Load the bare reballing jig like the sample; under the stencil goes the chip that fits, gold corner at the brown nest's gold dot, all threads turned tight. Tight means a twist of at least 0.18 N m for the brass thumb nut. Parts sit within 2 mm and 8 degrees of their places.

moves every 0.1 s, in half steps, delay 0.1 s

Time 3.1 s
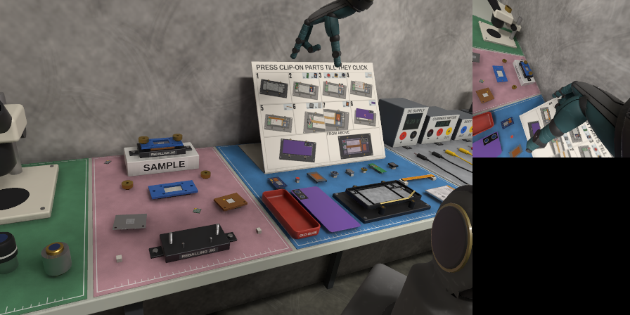C525 R541522421500600500424500565061t513490603i513589604m505539573e568483328

Rm500499494
hold
R493506497500502500500t500502501i500498501
R477524488499506502500
R457544480497510503500t500504501i500496501
R441560471496512505500t500508502i500494502m500500499
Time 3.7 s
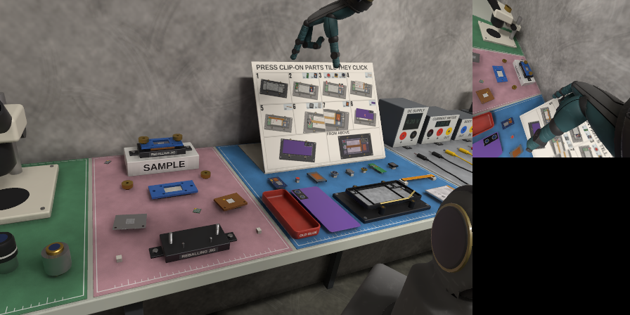C525 R540523420500600500425500566059t513491604i513588604m505537563e568482328

R431568467496514505500t500501500i500498500m501500500
R429570463496516505500t500503500i500498500m501500500
R427572463496516505500t500509502i500489502m500500499
R427572463496516505500t500499500i500503499m499500500
R429574463495516507500t500501499i500503498
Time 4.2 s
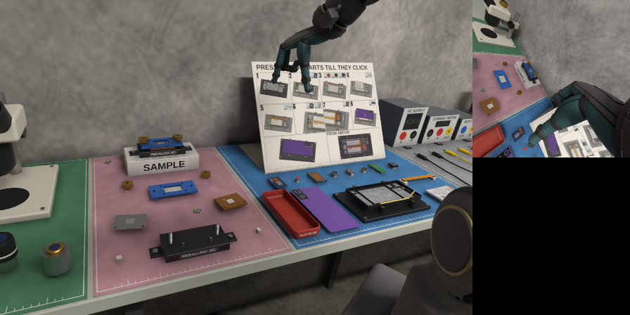C525 R528535414497600498431499572047t513497605i513577607m506537562e566481322

R429572463495516507500i500506497
R429574463493516506500t500503495i500499492
R427572463494516504500t500504494i500496490
R430572464496516505500t500503494i500498493
R432566465496516505500t500504494i500497494
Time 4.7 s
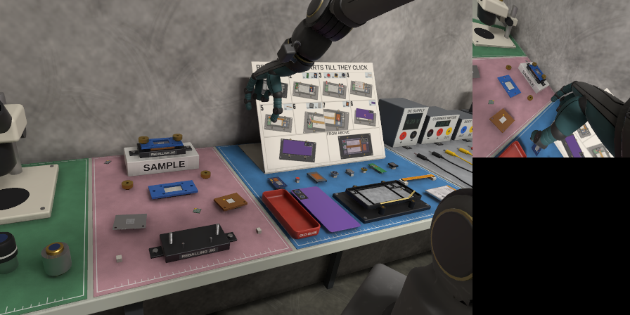C525 R514549407493600494439500579042t513501602i513575600m505537562e564481321

R443556472496512505500t500506497i500497500
R462536482t500512499i501489498m500500498
R480520491499504502500t500502497i500500499m501500500
Rt500504499i500495498m500500499
R498502499t501509498i501491497m500500497
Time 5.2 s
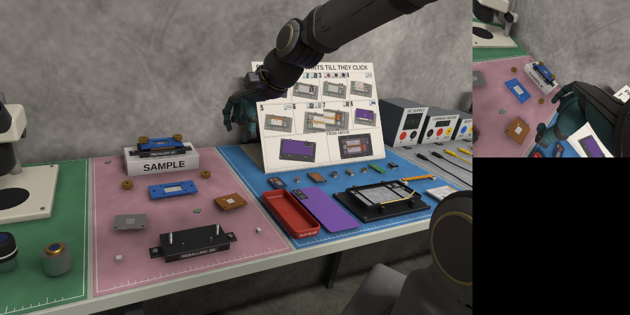C525 R504559402490599493445500584028t513511596i514567596m505537561e562482323

Rt500496500i500503500m500500501
Rt499493498i499508499
Rt499492498i499509500
hold
R501498503
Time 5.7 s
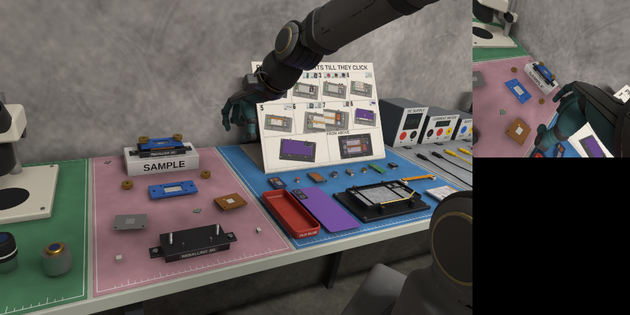C525 R504559402490599493446500584033t513508594i513571594m505537562e562482323

hold
hold
R501500503
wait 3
R499506502
R500518500e500518500
R500534500e500536500
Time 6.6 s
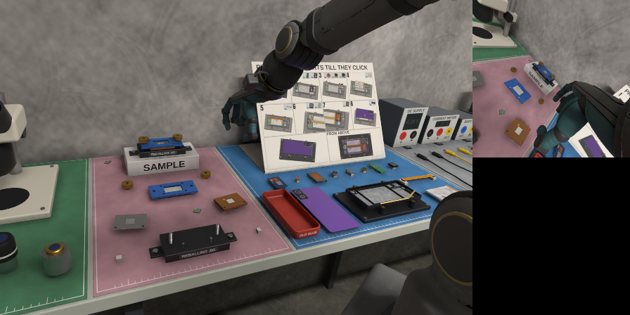C525 R504559402490599493446500584035t513507593i513572594m505537562e562482323

R500552500e500552500
R500566500e500560504
R499570502e500560506
R499568502e500560504
R499562502e499560502
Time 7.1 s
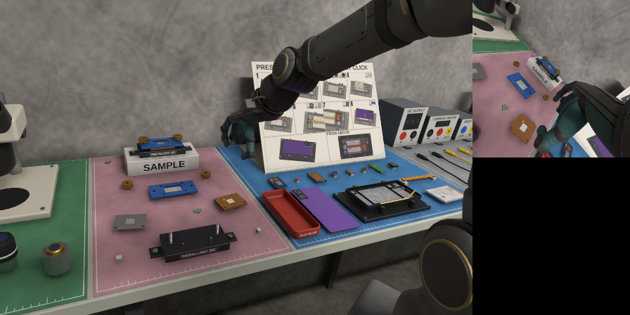C525 R504570402490599493446500584035t513507593i513572594m505537562e562490324

R500558500e500560500
R500558500e500560500
R500558500e500560500
R500560500e500560500
R500560500e500560500
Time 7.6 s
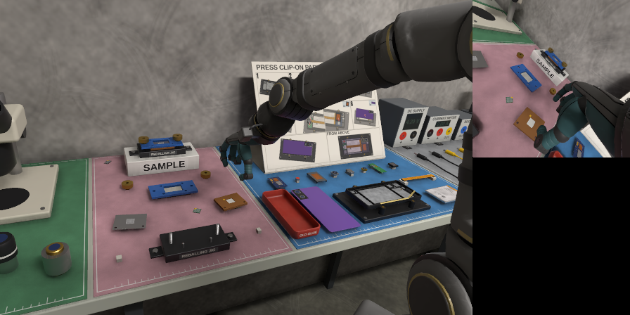C525 R504582402490599493446500584035t513507593i513572594m505537562e562501324

R500554500e499560497
R499540502e500554494
R499524502
hold
hold
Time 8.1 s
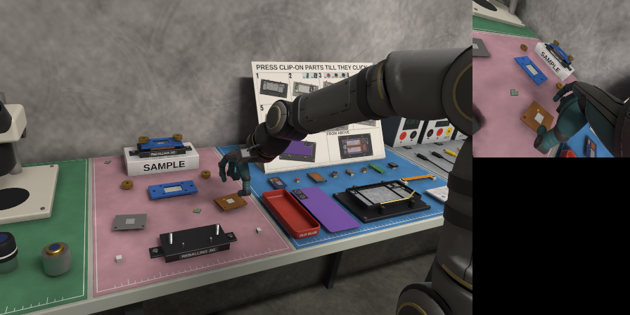C525 R504590402490599493446500584035t513507593i513572594m505537562e562512323

hold
R500504500
R500516500
R502532501
R501540503
R501542503
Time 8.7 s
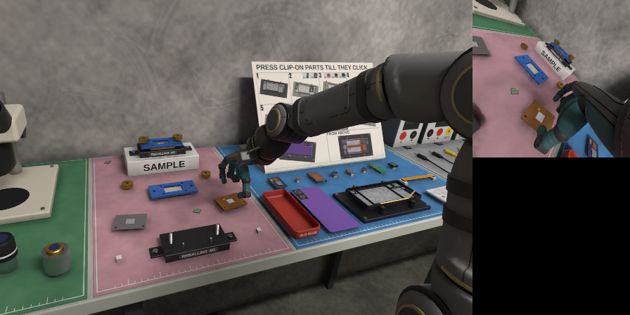C525 R504592402490599493446500584035t513507593i513572594m505537562e562513324

R499534502
R500526500
R500516500
hold
hold
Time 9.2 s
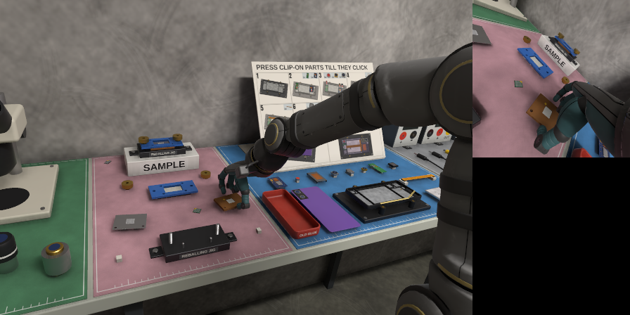C525 R504598402490599493446500584035t513507593i513572594m505537562e562514327

hold
Rt500506497i500494497
Rt501512497i501489497
Rt501512498i501489498
Rt500502499i500499499
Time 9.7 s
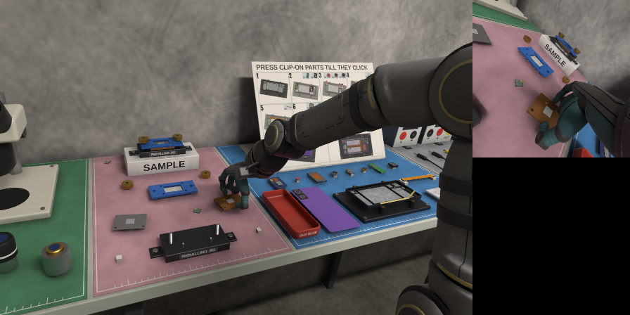C525 R504599402490599493446500584025t513513591i513566592m505537562e562514327

Rt500503499i500497498m500500498
Rt500504499m500500497
Ri500496499
Rm500500497
hold
Rm500500497
hold
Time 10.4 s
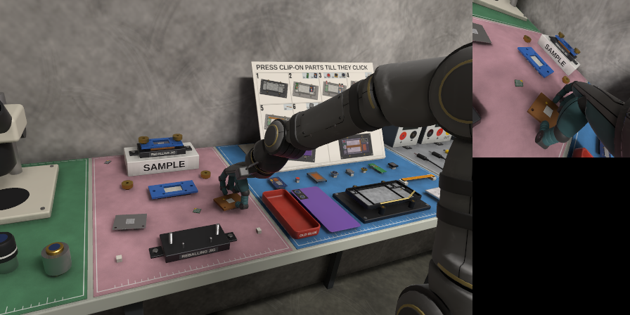C525 R504599402490599493446500584026t513513591i513566591m505537558e562514327

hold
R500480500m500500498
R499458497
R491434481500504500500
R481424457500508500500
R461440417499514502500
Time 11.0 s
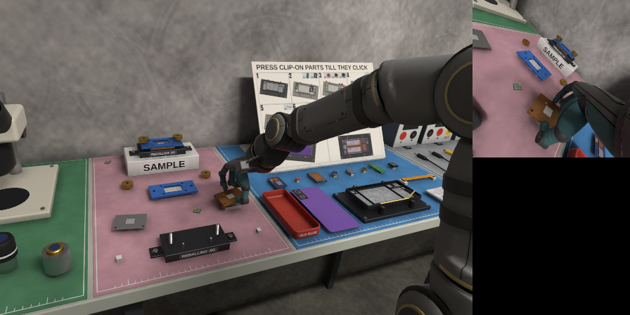C525 R504594401490599493446500584026t513513591i513566591m505537555e562513325

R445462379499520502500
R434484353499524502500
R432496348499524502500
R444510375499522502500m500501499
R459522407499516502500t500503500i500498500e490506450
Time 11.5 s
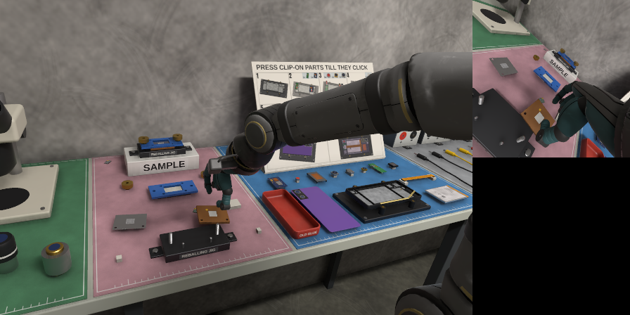C525 R494586380488599495456500590021t513516590i514563591m505537555e564512307

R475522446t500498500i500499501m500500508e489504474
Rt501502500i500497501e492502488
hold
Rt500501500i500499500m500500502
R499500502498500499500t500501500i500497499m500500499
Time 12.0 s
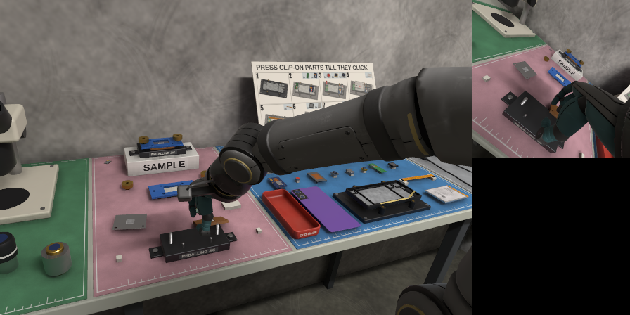C525 R489589368487599496463499593017t514518590i514560592m505537562e562512301

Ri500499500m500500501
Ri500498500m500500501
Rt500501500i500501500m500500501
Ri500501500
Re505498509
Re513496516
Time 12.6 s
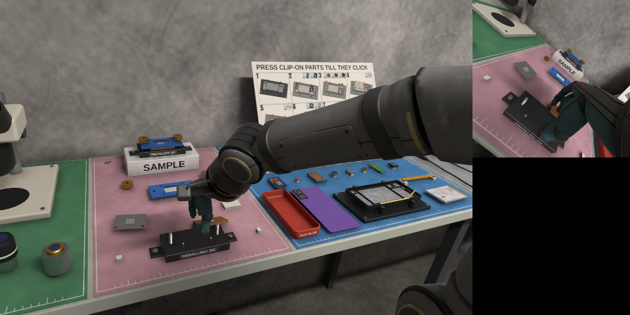C525 R488589368487599495463500593015t514520590i514559591m505537563e562512301

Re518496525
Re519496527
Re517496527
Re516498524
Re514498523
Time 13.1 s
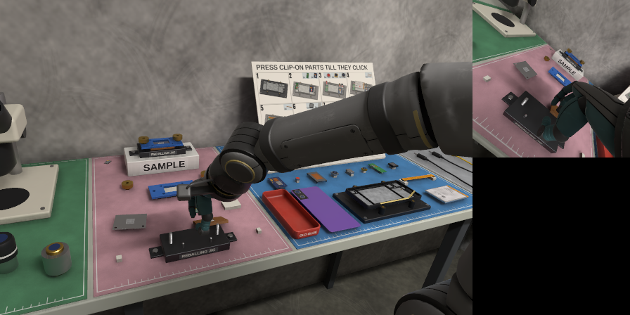C525 R488589368487599495463500593015t514520590i514559591m505537563e565512305

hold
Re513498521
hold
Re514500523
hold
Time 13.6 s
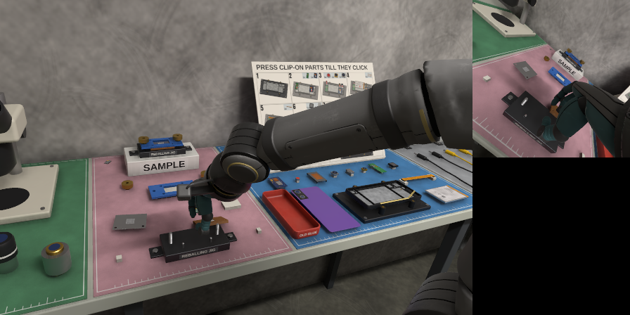C525 R488589368487599495463500593015t514520590i514559591m505537563e568511309

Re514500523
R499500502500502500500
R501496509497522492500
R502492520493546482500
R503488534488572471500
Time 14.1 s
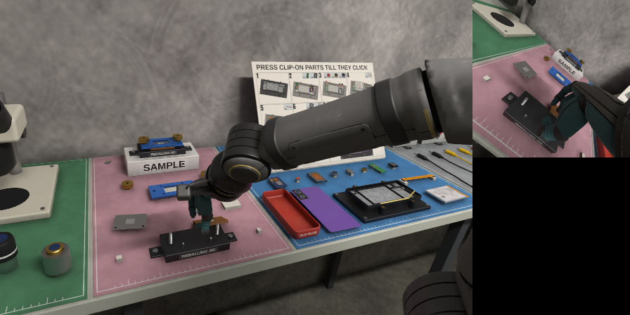C525 R489589368488599495465501594015t514520590i514559591m505537563e569511313

R503488540486588466500
R505490545485598463500e376522532
R505492545486602461500
R507494546485604459500
R507496546485604459500
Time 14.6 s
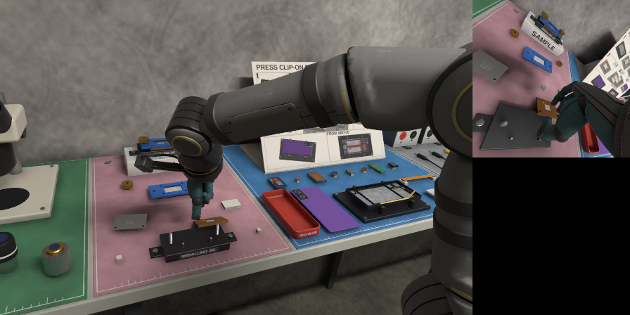C525 R490587375504599488520511597015t514520590i514559591m505537563e551514318

R507500546485604459500
R507504546484602461500
R507506540484592465500
R509508536486580470500e414616577
R506506526490556478500e439596552
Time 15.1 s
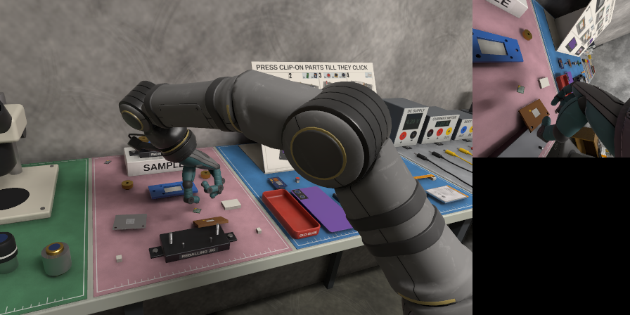C525 R491587384515594471579506561015t514520590i514559591m505537563e526530330

R503504514495534487500
hold
hold
hold
hold
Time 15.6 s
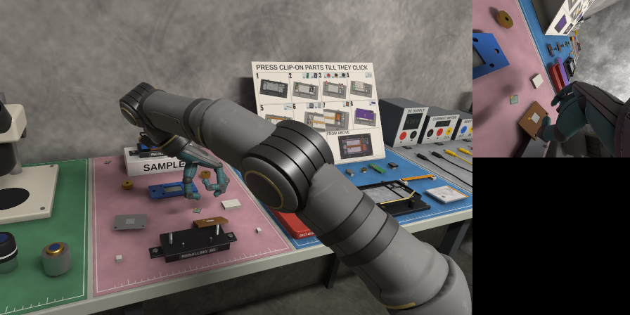C525 R492588386516591463592500539015t514520590i514559591m505537563e518542337

hold
Rt500499502i500502503m500500501
Rt501493509i500509510m499501513
Rt501483513i502520513m499512530
Rt501475511i503525509m499538539
Rt500481505i506519502m501549527
Rt499487500i504506500m501540511
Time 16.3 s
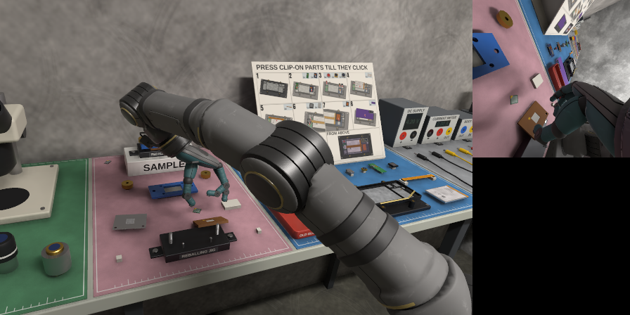C525 R492588386516591463592500539060t515499605i516585605m504559601e518542337

Rt498494499i503502500
Rt498496499
hold
Rt500501500i500501500
R503506499m500498500
R504512495498502499500t500502501i500498501
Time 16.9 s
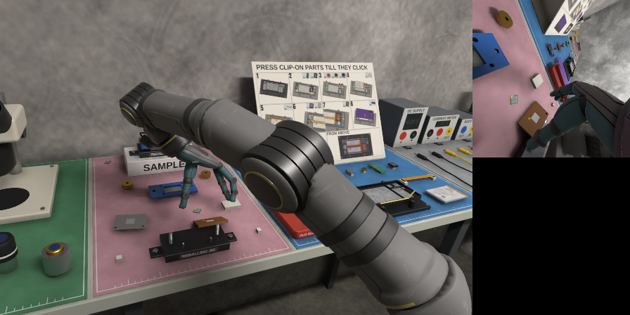C525 R492588386516591463592500539080t513490604i520587605m505589605e518542337

R505518493t500505501i500499500m500499500
R506520492498504499500t500510502i500496501m500497500
R508520492t500504501i500497500m500495500
R508520490t500502500i500500499
R508522490498502499500m500496500
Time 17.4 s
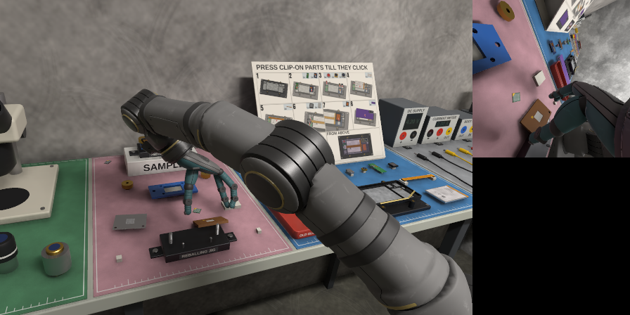C525 R493591385515591461593500537072t513498605i520581607m505585605e518541336

R506524490i501503498
R505524489500502500500i501503498
R504522491i500503498
R503516493t500502500i500506498m500498500
Rt499500500m501500500
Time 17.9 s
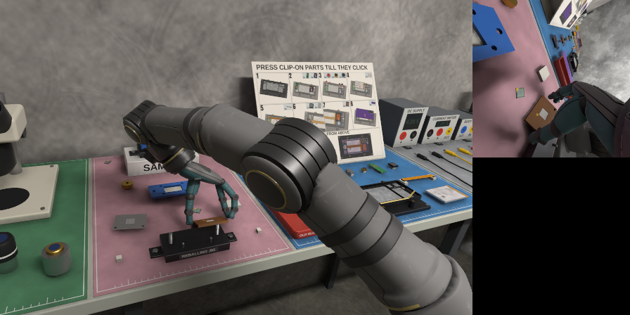C525 R494595383515591461593500536069t513498605i520579607m505581605e518540334

Ri500503498
R502500501t500499500i500502499m500501500
Ri501502499
Rt500505500i501497498m500495500
Rt500510500i501496498m500489500
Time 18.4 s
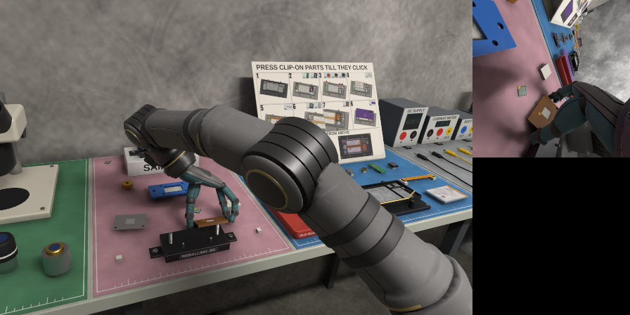C525 R494597382515591461593500536067t513499605i520579607m505580605e518540334

Rt500510500i500504499m500488500
Rt500509500i500511499m500495500
Rt500501500i500499500m500499500
Rt500504500i500491500m500497499
Rt500508500i499489500m500494499
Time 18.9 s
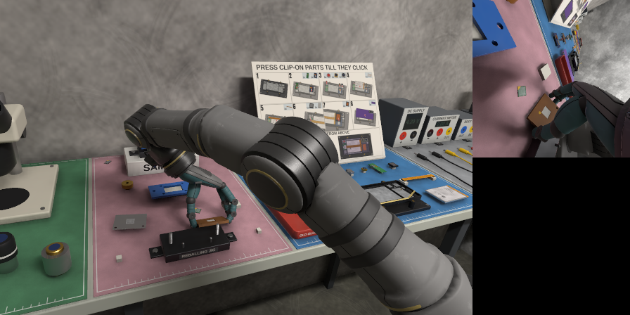C525 R494597382515591461593500536060t513505605i520580606m505574606e518540334

Rt500509500
Rt500510500m500494500
Ri500497500
Rm500493500
Rm500493499
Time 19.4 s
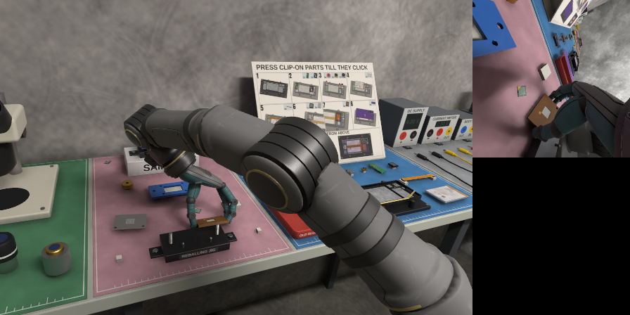C525 R494597382515591461593500536056t513505605i520574606m505574606e518540334

hold
hold
R498482510
R498466521502500501500
R509460536513500505500
R523466549526498511500
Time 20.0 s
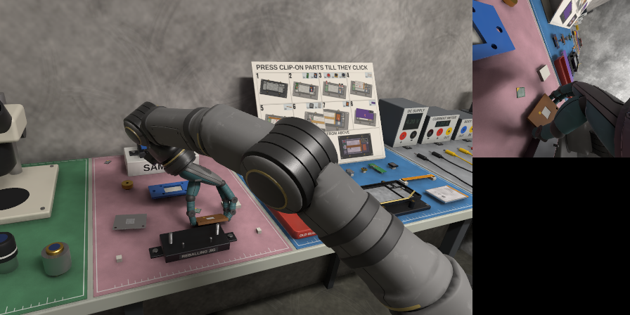C525 R494595383515591461593500536056t513505605i520574606m505573605e518540335

R536478559539496514500
R544486562545496517500
R547492563549496518500t499510500
R544500560546496519500
R534514547535498515500
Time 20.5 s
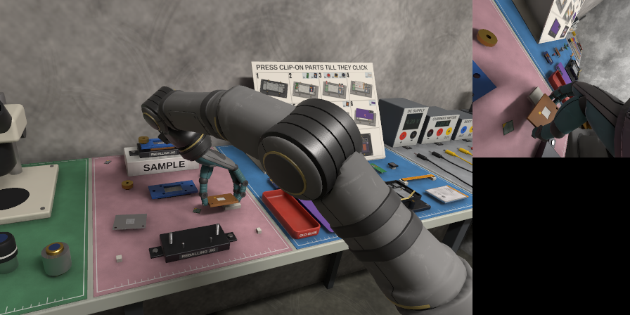C525 R500591395507598483593500538056t513505605i520574606m505573605e523533331

R524528532522498509500
R513528516
hold
hold
hold
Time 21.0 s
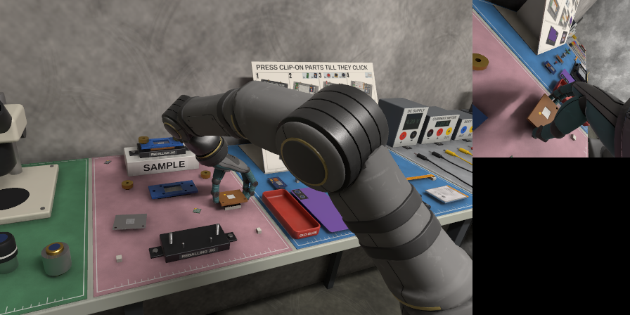C525 R504594401501600499592500539056t512505605i520574606m505573605e526529328

hold
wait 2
R499506502t500520498i500492500m500489498
R501512503497502501500t501533494i499486499m499483496
R501514503t502538491i499483498m499480495
R502512501t503538490i499482498m499479495
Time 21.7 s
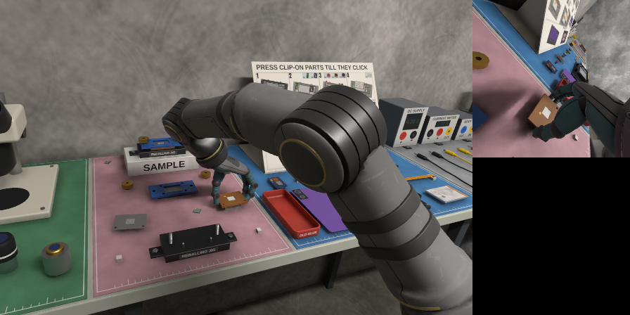C525 R504596401501600498592500539054t512506605i520573606m505573605e526529328

R500508500t503538490m500479495
R500504500t502529495i499487499m500484497
Rt500510500i500495500m500494500
Rt500499500i500501500m499500500
Rt500499500i500501500m500501500
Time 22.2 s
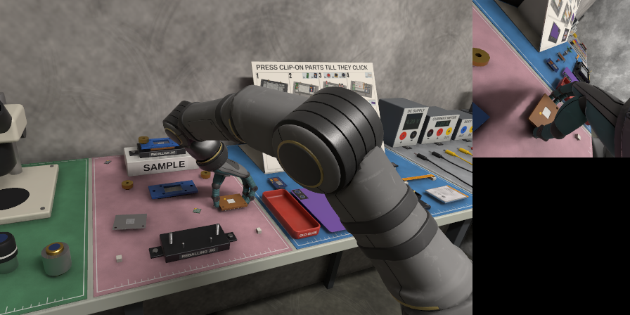C525 R504597401501600498592500538055t512505605i520573606m505573606e525530329

Rt500499500i500502500m500502500
Rt500499500i500503500m500502500
Rt500495500i500505500m500506500
Rm500505500
Rt501497500
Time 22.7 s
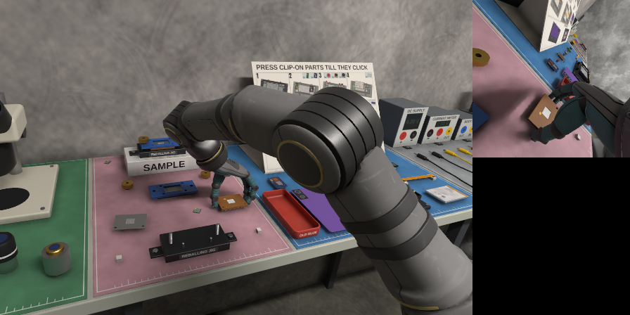C525 R504597401501600498592500538067t512500605i520579606m505579606e525530329

hold
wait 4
R502482501500490500500
R502468501501476503500
R502464501502448505500
R501472503503420508500
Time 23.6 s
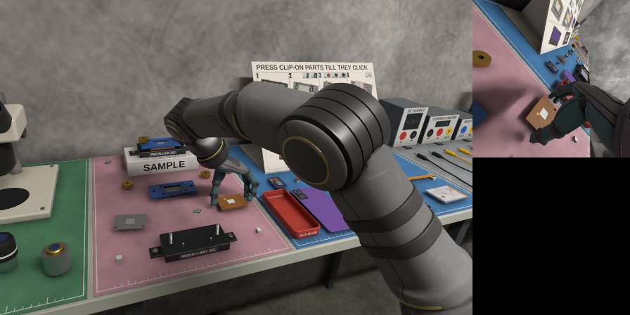C525 R504594401500600498588501547068t513499605i520580606m505580605e528527327

R502484501504398510500
R502488501504386510500
R502492501504382510500
R500492500504382510500
R500492500504382512500
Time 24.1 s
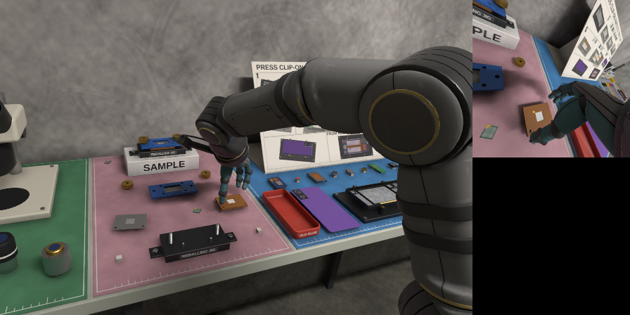C525 R504591402495600498543504590068t513499605i520580606m505580605e543517321

R500492500504382512500
R502492501504392512500
R501490503506404511500
R502490505507434509500
R501492507507462505500
